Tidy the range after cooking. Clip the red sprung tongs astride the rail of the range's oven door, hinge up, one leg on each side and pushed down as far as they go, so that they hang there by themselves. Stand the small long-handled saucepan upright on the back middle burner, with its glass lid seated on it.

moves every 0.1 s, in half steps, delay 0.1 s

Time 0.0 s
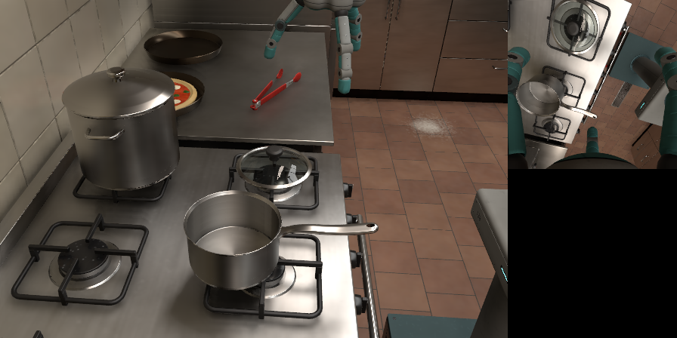C535 R532595478497600506596504474184t500394679i591553679m409553679e637542452

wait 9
Rt500501500i499500500m501500500
R500504506500508500500t500512500i490494500m510494500
R500508515499516502500
R499512525497524503500t500511499i491495499m509495499
R499514532497532505500t500507499i491495499m509495499
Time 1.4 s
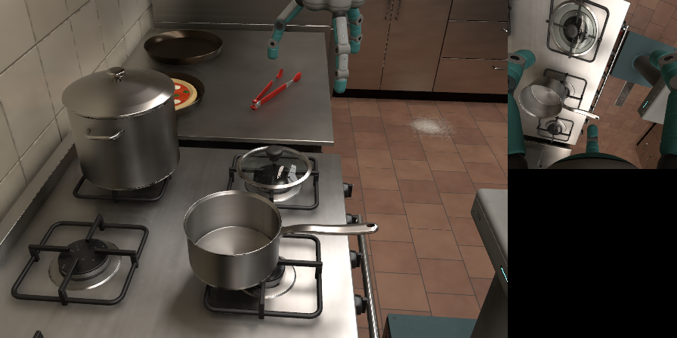C535 R532596480497600505595505468172t500404679i583548680m417548680e637542453

R497518534499536504500t500506500i491495500m510494500
R498516536499538504500t500506500i490494500m510494500
R498520536497538505500t500506500i489494500m511494500
R500520535497536505500t500507500i490494500m510494500
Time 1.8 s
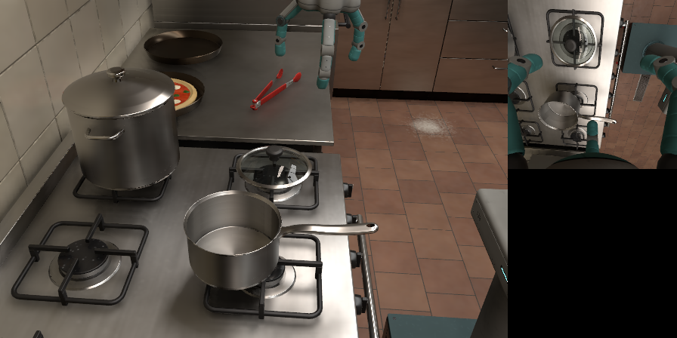C535 R531600487495600505582507444150t500413679i573542679m428542679e637543454

R498518536497536505500t500507500i490494500m510494500
R497518534497538505500t500508500i490494500m511494500
R497518534499538504500t500509500i490494500m510494500
R497516534500536506500t500509500i490494500m510494500
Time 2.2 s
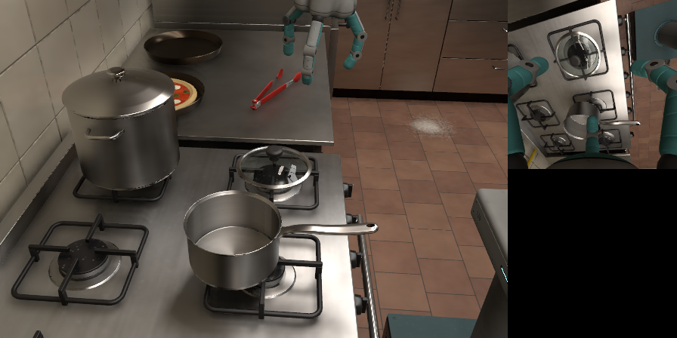C535 R530605496492600504559508420122t500423679i559534679m442534679e636543456

R500518535498536507500t500509500i490494500m510494500
R500518535497536505500t500509500i490494500m510494500
R498518536499538504500t500511500i490494500m510494500
R498518536499538504500t500512500i490494500m510494500
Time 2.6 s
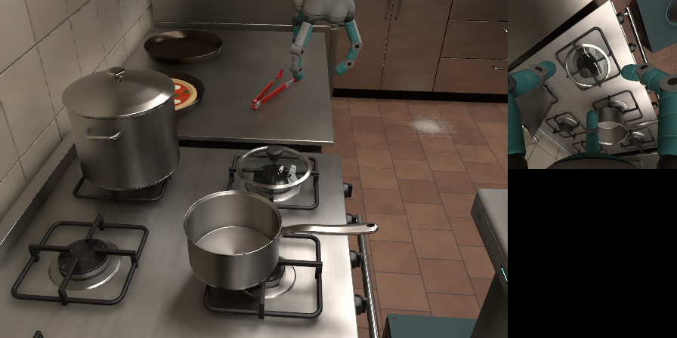C535 R530608503490599505538508408100t500433679i549528679m452528679e635543457

R497518534497536505500t500512500i489494500m511494500
R497518534497536505500t500512500i489494500m511494500
R498518536499536504500t500512500i489494500m511494500
R498518536499538504500t500512500i490494500m510495500
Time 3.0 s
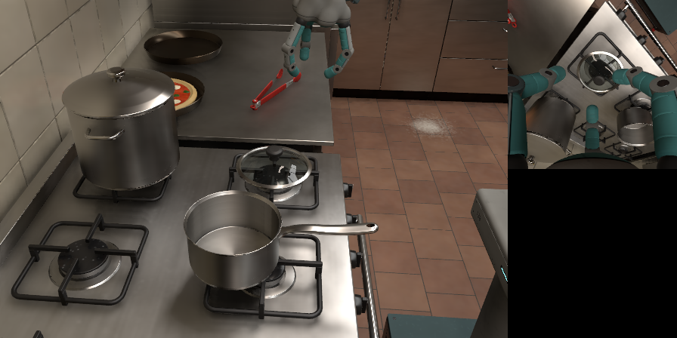C535 R529612511488599506509507401072t500447679i537521679m464521679e634544459

R499518534497538505500t500512500i495497500m505497500
R499518534497536505500t500512500i496498500m503498500
R498518536497536505500t500505500
R498518536499538504500t500506498i489494496m510494496
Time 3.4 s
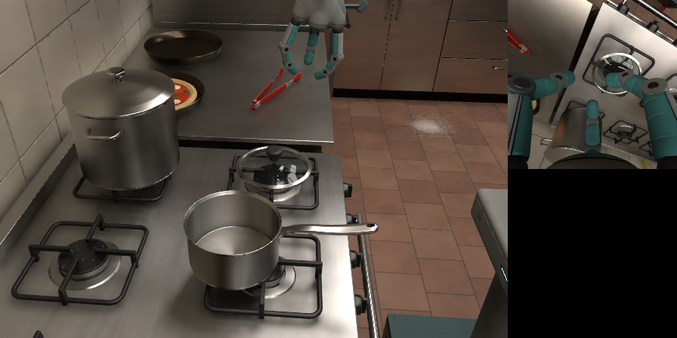C535 R529616519487599508480505402049t500462679i528516679m472516679e632545461

R498518536499538504500t500504500i499499500m501500500
R497518534498536507500t500508498i491495496m509495496
R497518534498536507500t500502501i505502502m496502502
R499518534497538505500i504502501
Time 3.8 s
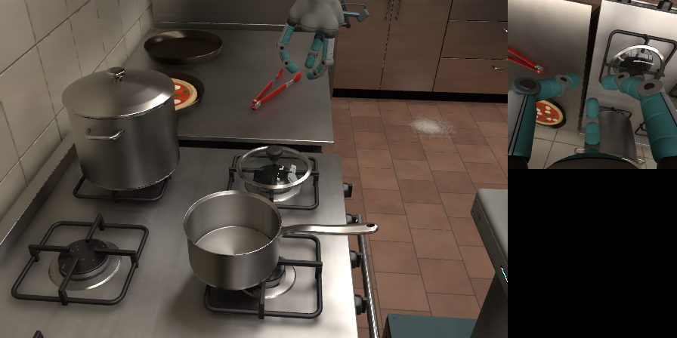C535 R528621527485598510453502412036t500469678i523513678m477514678e630546463

R497518534499538504500
R498518536499536504500
R498518536497536505500m499501500
R498518536496536507500
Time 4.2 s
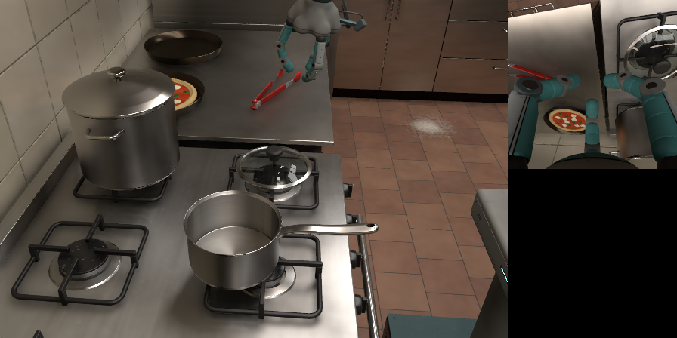C535 R528625535485598512429498429041t500469679i526515679m474515679e627548466

R497518534496536507500
R500518535496536507500
R498518536496536507500
R498518536494536508500
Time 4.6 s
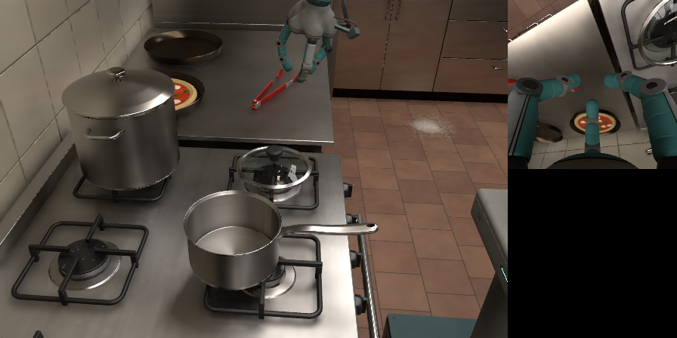C535 R527629542484598513413492452042t500469679i527515679m474515679e624549469

R499518534494536508500
R497516534494536508500
R498518536494536508500
R500518535496536507500
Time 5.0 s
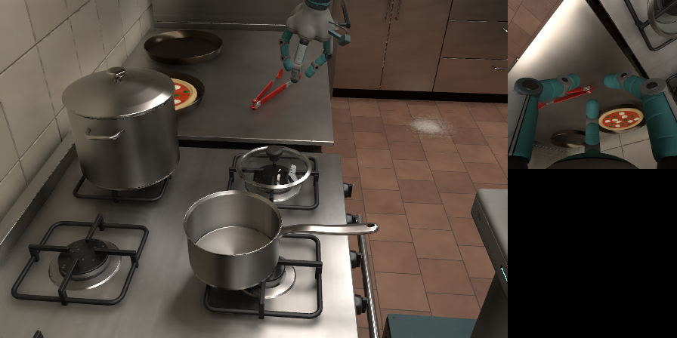C535 R527633550482597513403485479042t500469679i527515679m474515679e621552473

R500518535496536509500
R497518534494536510500
R497518534494536508500
R498520536494536508500
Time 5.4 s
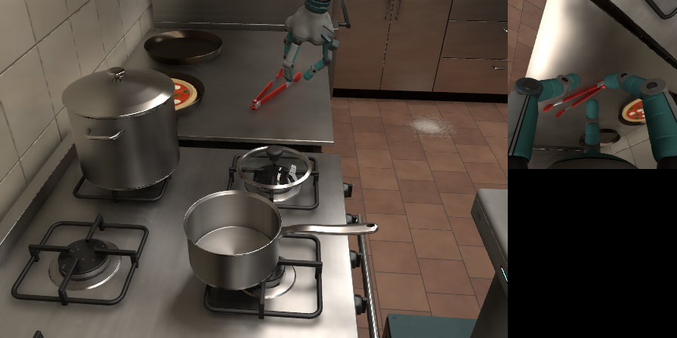C535 R526637558479597514403478507042t500469679i527515679m474515679e619554477

R498516536494536510500
R499518534494536508500
R497518534494536508500
R498518536496536507500
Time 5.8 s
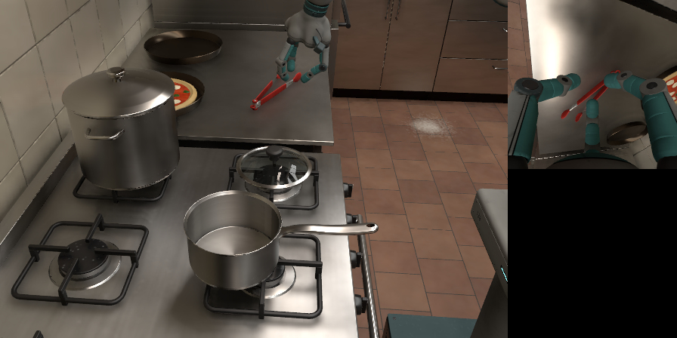C535 R526641566478596516410474535042t500469679i527515679m474515679e616557481

R498518536496536507500
R497518534494536510500
R499520534494536510500
R498518536494536510500
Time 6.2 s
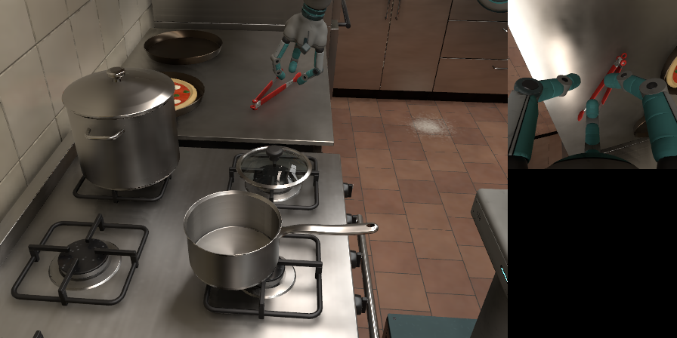C535 R525645574477596518425471560042t500469679i527515679m474515679e614560485

R497518534494536508500
R497518534494536508500
R498518536496536507500
R498518536496536507500
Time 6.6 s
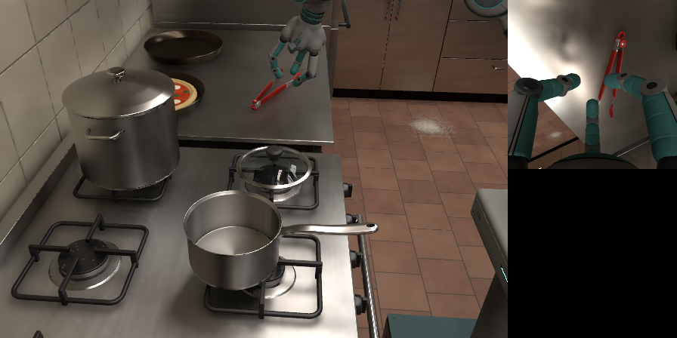C535 R524649582476595519447470580042t500469679i527515679m474515679e611564489

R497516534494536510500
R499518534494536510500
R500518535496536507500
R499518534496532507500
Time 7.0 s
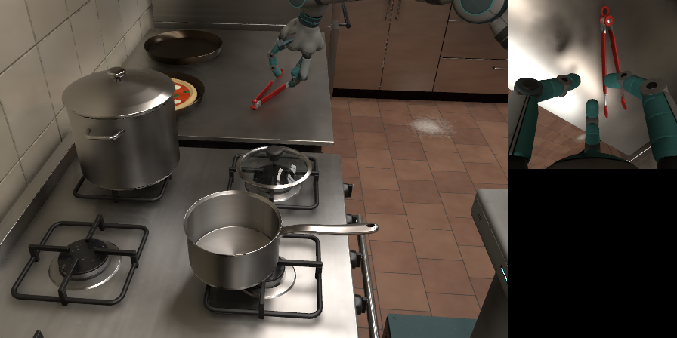C535 R524653590476595522474472592042t500469679i527515679m474515679e609568493

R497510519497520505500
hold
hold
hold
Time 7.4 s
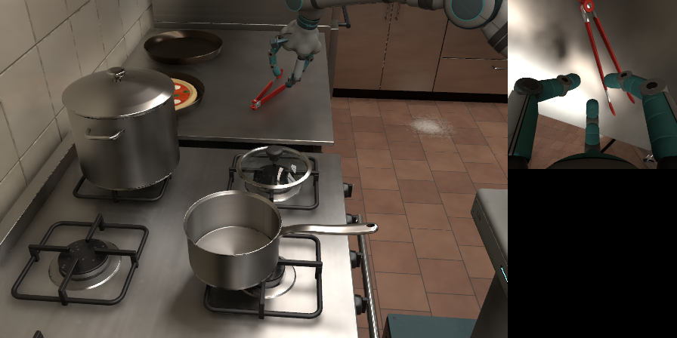C535 R523656594477594523490474596042t500469679i527515679m474515679e607571496

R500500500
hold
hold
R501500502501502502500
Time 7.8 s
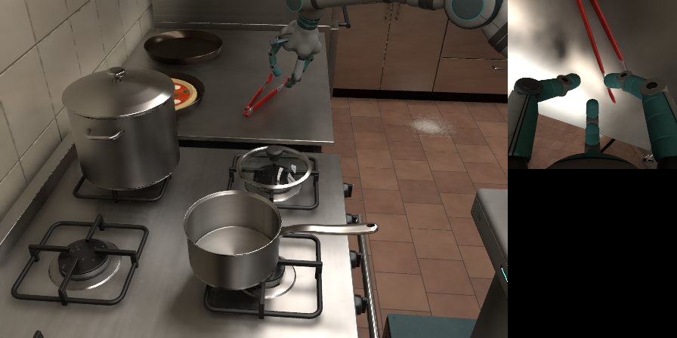C535 R523656594477594524489473596042t500469679i527515679m474515679e607571496

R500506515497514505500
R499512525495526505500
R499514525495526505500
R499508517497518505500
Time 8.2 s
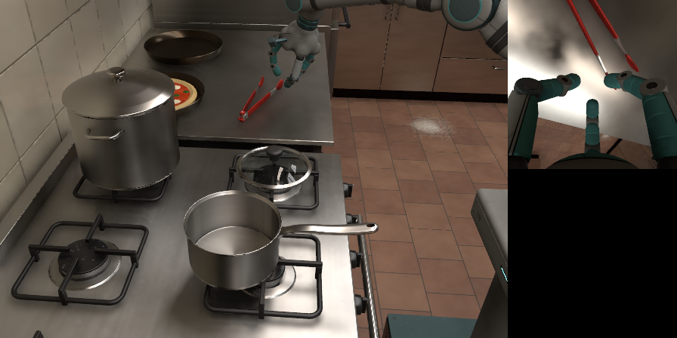C535 R523658597477594524500475597042t500469679i527515679m474515679e606573498

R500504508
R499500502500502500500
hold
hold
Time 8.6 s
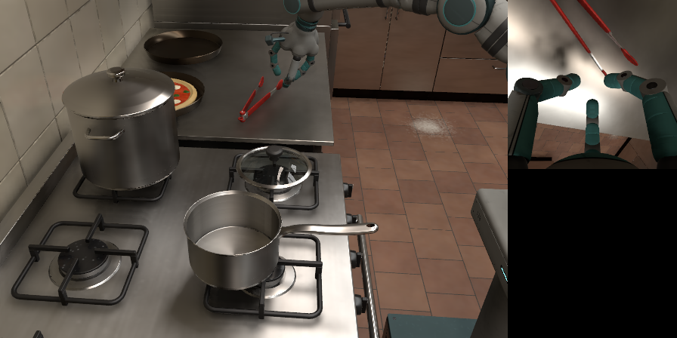C535 R523659600477594525509477597042t500469679i527515679m474515679e605575499

hold
R489500484500496500500
R476500467500492500500
R461498449502488499500
